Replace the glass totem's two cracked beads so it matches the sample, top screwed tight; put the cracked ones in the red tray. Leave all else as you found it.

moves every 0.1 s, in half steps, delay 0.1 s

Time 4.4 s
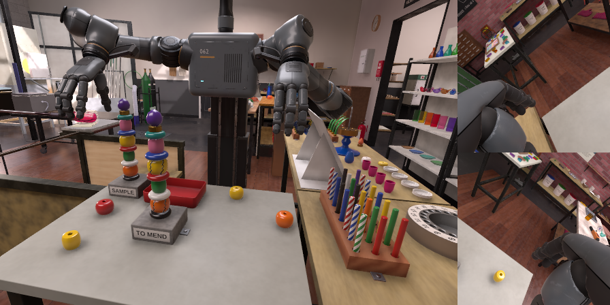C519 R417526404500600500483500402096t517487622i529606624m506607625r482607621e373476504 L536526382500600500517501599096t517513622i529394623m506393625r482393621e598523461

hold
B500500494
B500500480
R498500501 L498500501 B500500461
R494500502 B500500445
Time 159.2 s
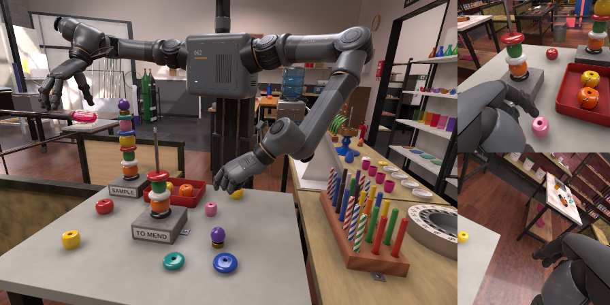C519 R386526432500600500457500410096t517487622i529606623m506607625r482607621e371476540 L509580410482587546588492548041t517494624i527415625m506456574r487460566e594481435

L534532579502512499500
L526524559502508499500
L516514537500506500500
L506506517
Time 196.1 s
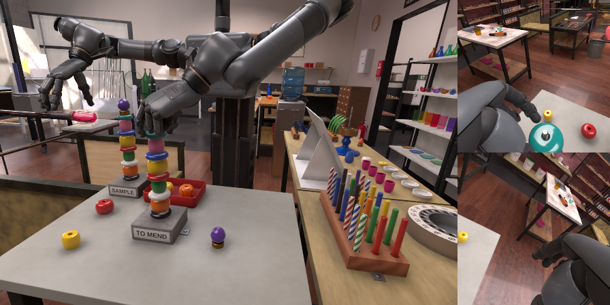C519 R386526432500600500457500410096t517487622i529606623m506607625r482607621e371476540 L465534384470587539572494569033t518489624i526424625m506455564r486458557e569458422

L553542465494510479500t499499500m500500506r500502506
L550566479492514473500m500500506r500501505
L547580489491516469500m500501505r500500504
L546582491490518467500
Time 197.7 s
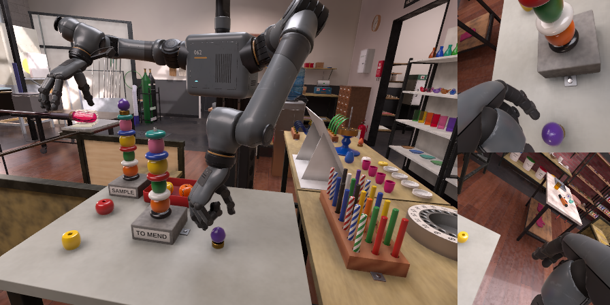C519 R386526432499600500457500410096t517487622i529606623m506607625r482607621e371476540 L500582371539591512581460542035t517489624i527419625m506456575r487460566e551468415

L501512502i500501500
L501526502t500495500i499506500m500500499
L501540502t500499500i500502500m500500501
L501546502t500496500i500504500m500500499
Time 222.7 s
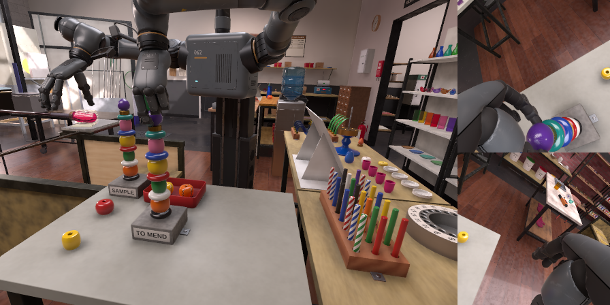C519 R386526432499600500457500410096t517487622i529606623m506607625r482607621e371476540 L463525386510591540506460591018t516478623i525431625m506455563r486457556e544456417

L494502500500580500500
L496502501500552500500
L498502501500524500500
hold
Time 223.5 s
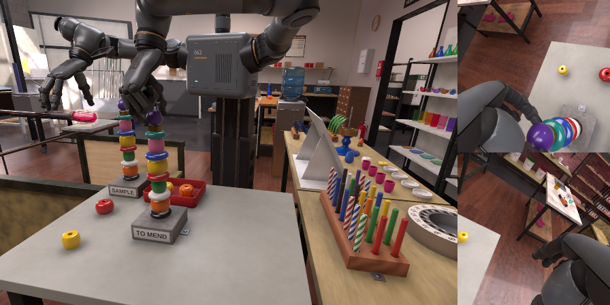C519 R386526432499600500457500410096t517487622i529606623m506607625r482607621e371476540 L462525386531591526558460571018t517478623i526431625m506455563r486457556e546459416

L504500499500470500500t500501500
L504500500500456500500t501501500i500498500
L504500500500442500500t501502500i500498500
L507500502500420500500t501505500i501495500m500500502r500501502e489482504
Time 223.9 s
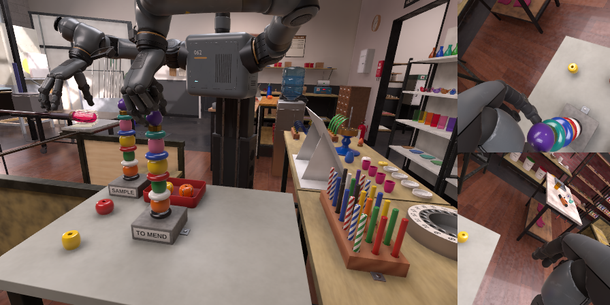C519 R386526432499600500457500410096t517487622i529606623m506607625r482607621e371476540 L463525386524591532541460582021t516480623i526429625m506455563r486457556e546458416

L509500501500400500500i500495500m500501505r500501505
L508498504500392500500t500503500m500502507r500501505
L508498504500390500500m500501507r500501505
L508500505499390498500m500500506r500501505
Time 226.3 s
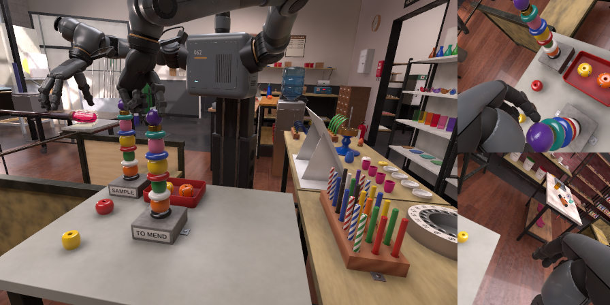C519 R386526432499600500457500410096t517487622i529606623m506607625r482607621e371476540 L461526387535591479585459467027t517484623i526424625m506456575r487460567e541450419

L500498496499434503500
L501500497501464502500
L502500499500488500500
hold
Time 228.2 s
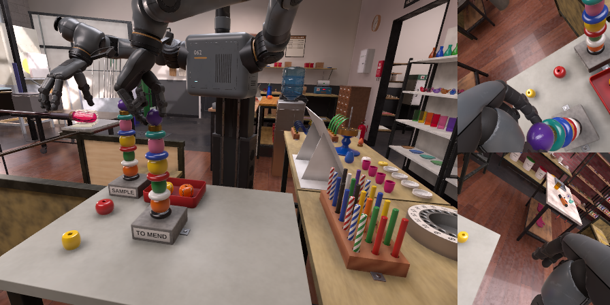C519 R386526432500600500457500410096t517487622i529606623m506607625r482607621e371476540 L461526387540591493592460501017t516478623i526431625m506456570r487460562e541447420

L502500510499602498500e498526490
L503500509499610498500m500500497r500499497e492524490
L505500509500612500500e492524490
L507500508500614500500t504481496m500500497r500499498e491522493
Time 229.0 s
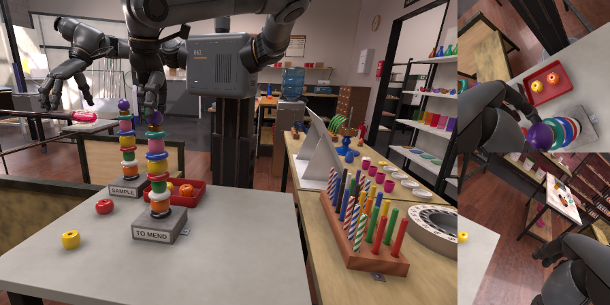C519 R386526432500600500457500410096t517487622i529606623m506607625r482607621e371476540 L461525389491591460498460408017t516477623i526431625m506456564r487458557e540456417

L512502498500614500500r500499499e489500500
L511500494500614500500t503483496i498517495
L510500492499614498500t504481495i499518494
L507500491500612500500
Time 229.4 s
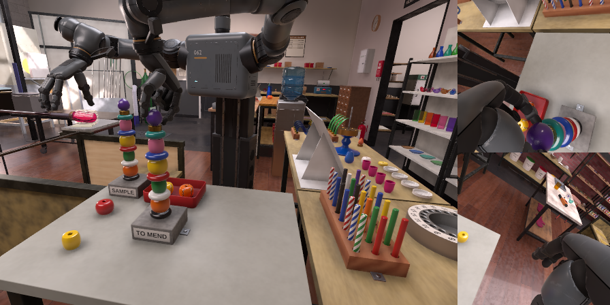C519 R386526432500600500457500410096t517487622i529606623m506607625r482607621e371476540 L463526389464591481430460441018t515477623i526431625m506455564r486457556e538457417

L505500490500612500500
L504500488498612501500
L502500489498612501500e508488504
L500500487500614500500e510490503
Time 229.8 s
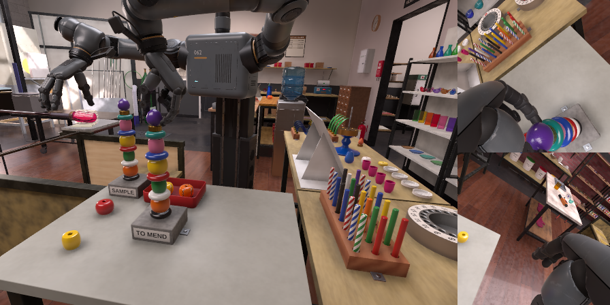C519 R386526432500600500457500410096t517487622i529606623m506607625r482607621e371476540 L464526388462591513409460513018t516477623i526431624m506455564r486457556e539456417

L498500488500614500500e513494501
L494500489501614502500e515498501
L492500490501614502500e515500501
L491500493500612500500
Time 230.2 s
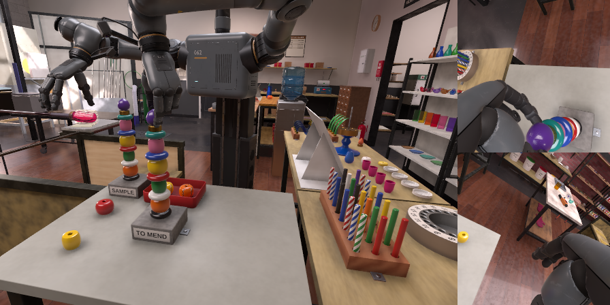C519 R386526432500600500457500410096t517487622i529606623m506607625r482607621e371476540 L464526387485591538450460577018t516478623i526431624m506455564r486457556e541455417

L490500495500612500500
L489500498501614502500
L489500500501610502500
L492500501500592500500
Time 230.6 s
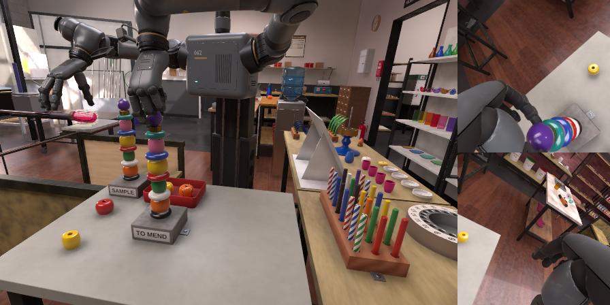C519 R386526432499600500457500410096t517487622i529606623m506607625r482607621e371476540 L463526386518591537524460588018t516478623i526431624m506455564r486457556e545457417

L494500502500568500500
L496500501500538500500
hold
hold
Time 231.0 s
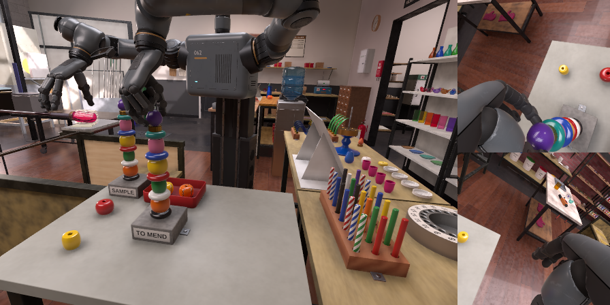C519 R386526432499600500457500410096t517487622i529606623m506607625r482607621e371476540 L462526386532591525559460571018t516478623i525431624m506455564r486457556e546460416

hold
L500500500502496499500t502490498i499509498
L500500500502490499500t499500500i500501500
L500500500500480500500t500501500i500499500
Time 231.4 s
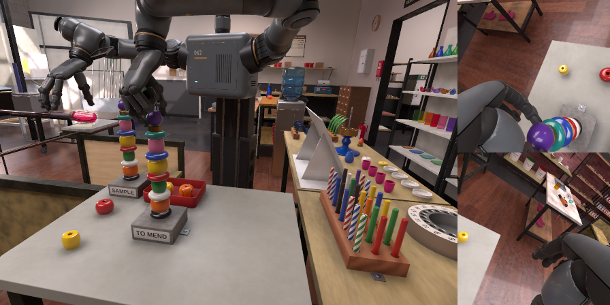C519 R386526432499600500457500410096t517487622i529606623m506607625r482607621e371476540 L463526386531591526558460571018t516478623i526431624m506455564r486457556e546460416

L502500499500470500500t500501500i500498500e497488503
L504500500500456500500t501501500i500498500
L504500500500442500500t501502500i500497500
L507500502500420500500t501504500i500495500m500501504r500501504
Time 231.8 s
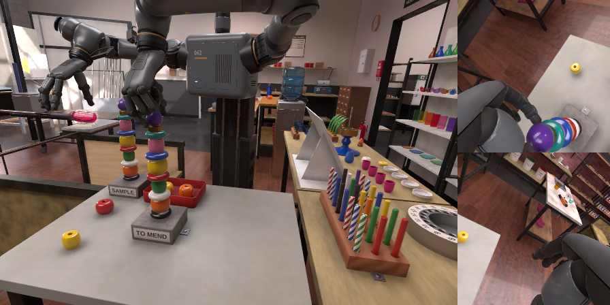C519 R386526432499600500457500410096t517487622i529606623m506607625r482607621e371476540 L463526386522591534536460584022t516481623i526429625m506455564r486457556e546458416

L509500501500402500500m500501507r500501505
L510500503499392498500t501502500m500502507r500501505
L510500503499390498500m500500506r500501506e482488503
L507498506500390500500i500499500m500499505r500501505e482490503
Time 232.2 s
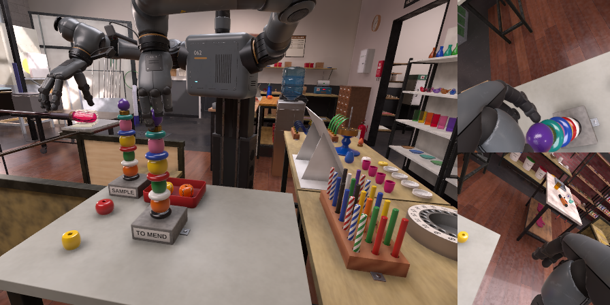C519 R386526432499600500457500410096t517487622i529606623m506607625r482607621e371476540 L464526387498591541479460589027t516484623i526424625m506457570r487458561e543456417

L505500509500390500500r500501504
L505500509500390500500
L503500509500390500500m500500501r500500501
L501500508499390498500
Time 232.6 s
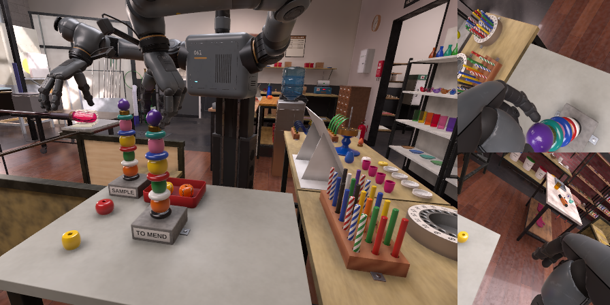C519 R386526432500600500457500410096t517487622i529606623m506607625r482607621e371476540 L464526388466591523416459537028t517484623i526424625m506456574r487460566e540455417

L499500509499390498500e487502499
L497500510500392500500
L495500508500392500500
L494500507500390500500
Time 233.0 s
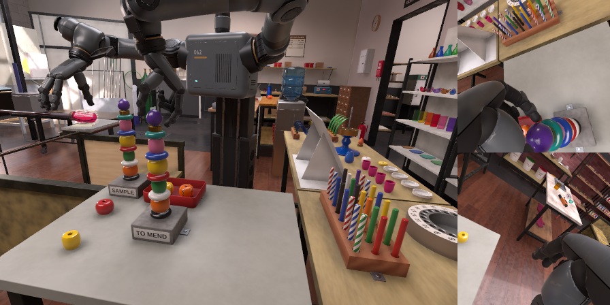C519 R386526432500600500457500410096t517487622i529606623m506607625r482607621e371476540 L463526389460591491416460464028t517484623i526424625m506456575r487460566e538456417

L491500505500390500500
L493500503500390500500e502502499
L492500501500390500500e505494502
L491498499500390500500
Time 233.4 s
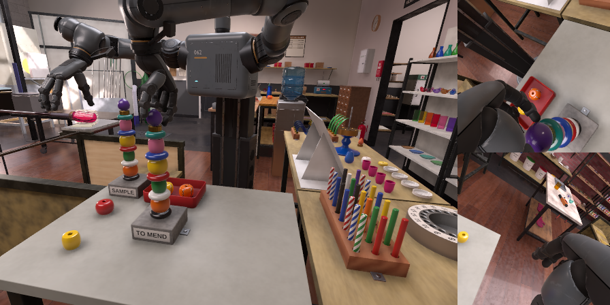C519 R386526432500600500457500410096t517487622i529606623m506607625r482607621e371476540 L462526389480591465470460414028t517484623i526424625m506456575r487460566e538458416

L490498497500390500500
L492500496498390501500
L493500494499392503500
L495500493501392502500
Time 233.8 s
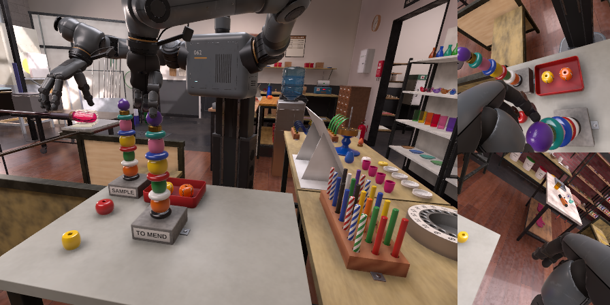C519 R386526432500600500457500410096t517487622i529606623m506607625r482607621e371476540 L461526388513591461543459419028t517484623i526424625m506456575r487460566e540456417

L497498493500390500500
L499500492500390500500e502466512
L499498492501394502500
L500498494501410502500
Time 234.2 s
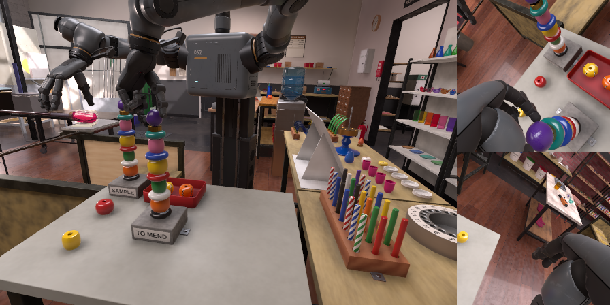C519 R386526432499600500457500410096t517487622i529606623m506607625r482607621e371476540 L461526387535591479585459467028t517484623i526424625m506456575r487460566e541451419

L502500495500434500500
L501500497498464501500
L502500499498488501500
hold
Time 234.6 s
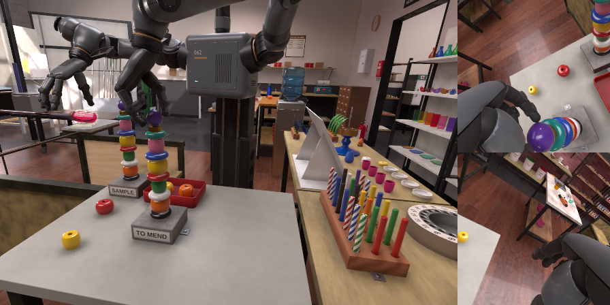C519 R386526432500600500457500410096t517487622i529606623m506607625r482607621e371476540 L461526386540591498591460513028t517484623i526424625m506456575r487460566e541446421

L500500500
Lt500497500i500502500
Lt500495500i500504500
hold
Lt500496500i500504500
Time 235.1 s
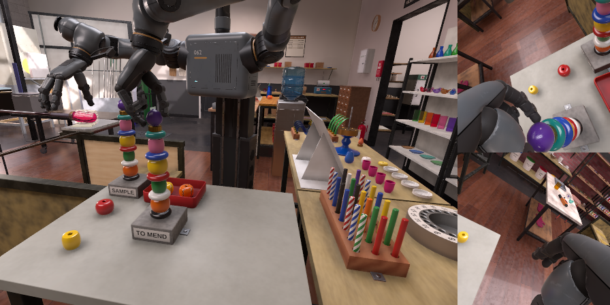C519 R386526432500600500457500410096t517487622i529606623m506607625r482607621e371476540 L461526386541591498591460513023t517481623i526426625m506456575r487460566e541446421

Lt500497500i500504500
Lt500501500
Lt500502500i500501500
Lt501491498i500508498m500500499r500500499
Lt502479496i499519495m500500497r500500497
Lt503471492i498526491
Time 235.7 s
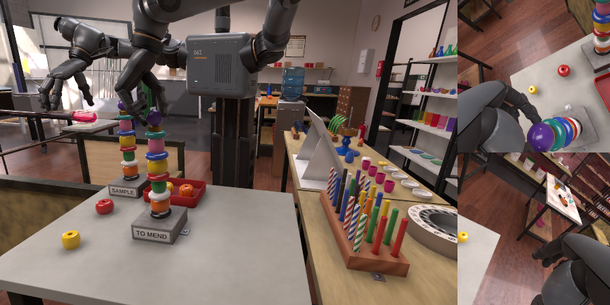C519 R386526432500600500457500410096t517487622i529606623m506607625r482607621e371476540 L461526386541591498591460513020t517480623i526430624m506456575r487460566e541446421

L501498502500504500500m500500497r500500497
L501500502500526500500t503472491i498526490m500500497r500500497
L500500504502554499500m500500497
L500500506502582499500t505473492m500500497r500500497
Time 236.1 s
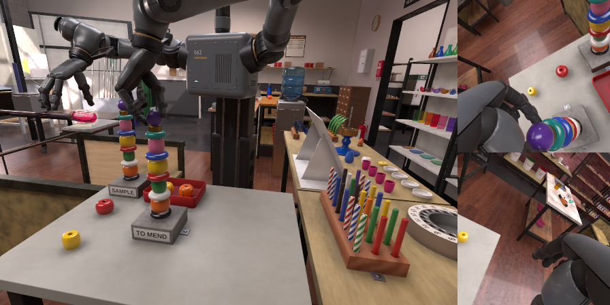C519 R386526432500600500457500410096t517487622i529606623m506607625r482607621e371476540 L461526387540591495592460506017t515477623i526431624m506456571r487459562e541447420

L501500508500602500500i498527490m500500497r500500497
L503500509499612498500
L505500509499616498500m500500497r500499498
L507500508500616500500
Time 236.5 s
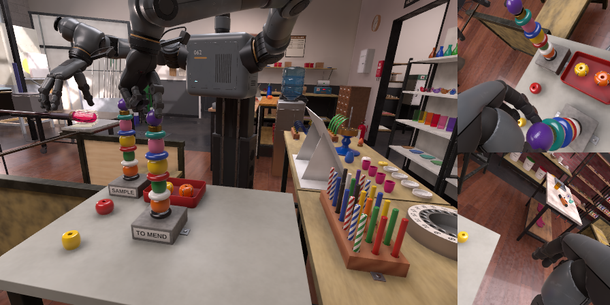C519 R386526432500600500457500410096t517487622i529606623m506607625r482607621e371476540 L461526387527591470573460445016t515476623i526431624m506456567r487459559e542453418

L509500507500616500500m500500497r500499498e488512496
L510500505499614498500e485504499
L511500502499614498500
L511500500500616500500
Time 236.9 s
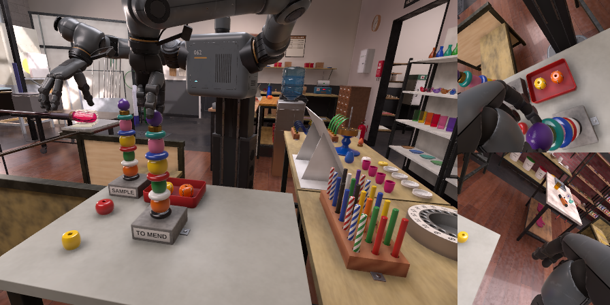C519 R386526432500600500457500410096t517487622i529606623m506607625r482607621e371476540 L461526389495591460506460409016t514476623i526431624m506456564r487458557e540457417

L512500498500614500500t507473492m500499499r500499500
L511500496500614500500
L510500492499614498500
L507500491498614501500e497488503
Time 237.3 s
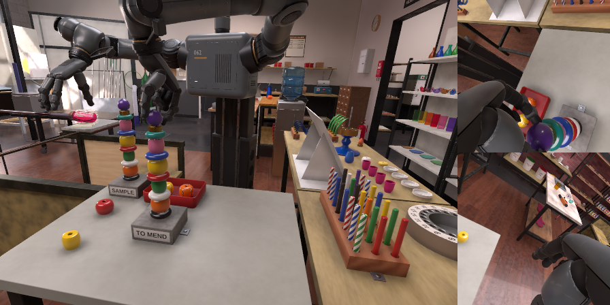C519 R386526432500600500457500410096t517487622i529606623m506607625r482607621e371476540 L463526389466591478435460435017t515477623i525431624m506455563r486458557e539458416

L507500489498614501500
L504500488500614500500
L502500489500612500500
L500500489500594500500
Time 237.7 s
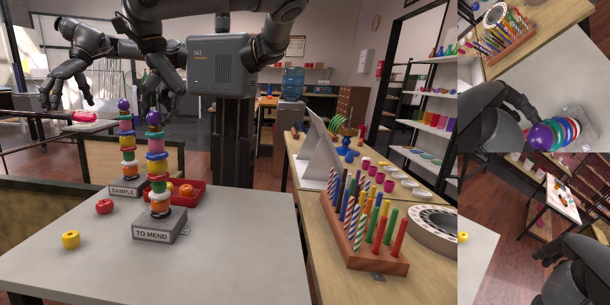C519 R386526432500600500457500410096t517487622i529606623m506607625r482607621e371476540 L464526389461591511409460507017t516477623i525431624m506455563r486457557e539456417

L498500490498574501500
L499500492499564503500
L497500493501562502500
L495502491500564500500e507494502
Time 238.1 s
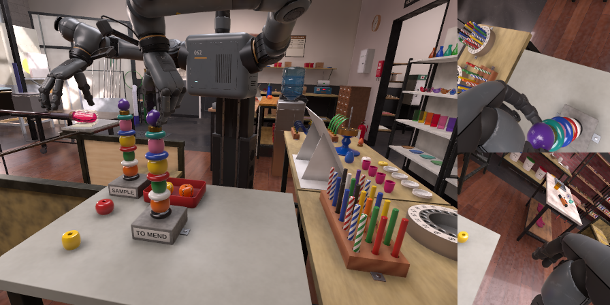C519 R386526432500600500457500410096t517487622i529606623m506607625r482607621e371476540 L464526388474591531429460558018t518478623i525432624m506455563r486457557e541456417

L495500493501564502500
L493500494501564502500
L493502494499564503500
L492500495499564503500
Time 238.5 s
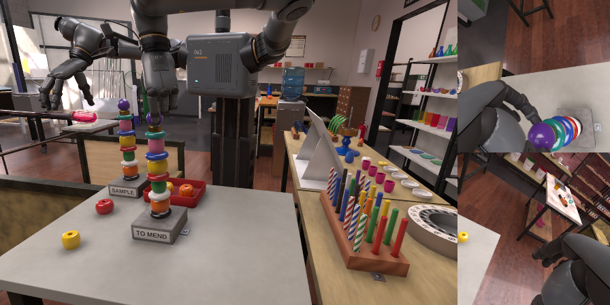C519 R386526432499600500457500410096t517487622i529606623m506607625r482607621e371476540 L464526387492591540463460584018t519478624i525432624m506455563r486457557e542455417

L492500496501564502500
L490500497501564502500t500471490i498526490
L491502499501560502500
L492500501501546502500
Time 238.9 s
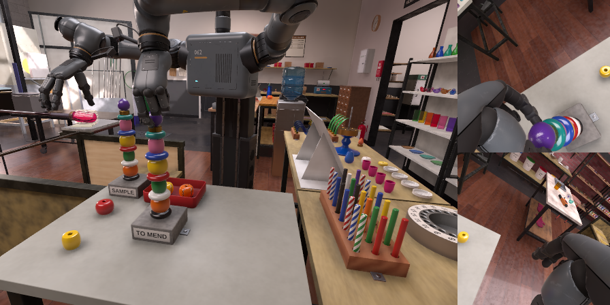C519 R386526432499600500457500410096t517487622i529606623m506607625r482607621e371476540 L464526386510591540505460591018t520478624i525432624m506455563r486457557e545457417

L494500500501532502500
L494500500501524502500
L494500502501522502500
L493500503501522502500
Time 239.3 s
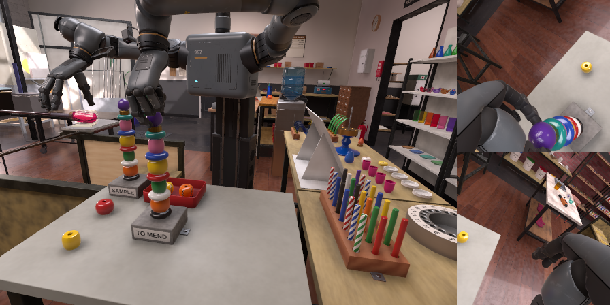C519 R386526432499600500457500410096t517487622i529606623m506607625r482607621e371476540 L464526386520591536527460588018t520478623i525432624m506455563r486457557e546458416

L493500503503524501500t499471491
L493500503503524501500
L493500503503522501500
L493500505501522502500
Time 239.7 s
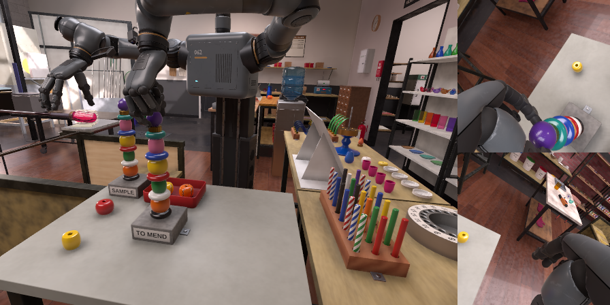C519 R386526432499600500457500410096t517487622i529606623m506607625r482607621e371476540 L464526386526591532542460582018t520478623i525432624m506455563r486457557e546459416

L491500505501524502500
L500500500502492499500t498471491
hold
L498500501500494500500
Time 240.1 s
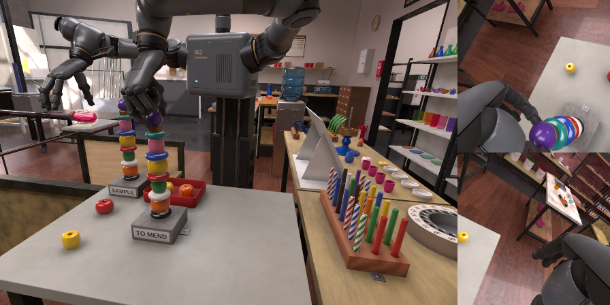C519 R386526432499600500457500410096t517487622i529606623m506607625r482607621e371476540 L463526385529591528550460577018t519478623i525432624m506455563r486457557e546459416

hold
hold
R501500497 L500498500t500484496i499514496
Lt500499500i500501500
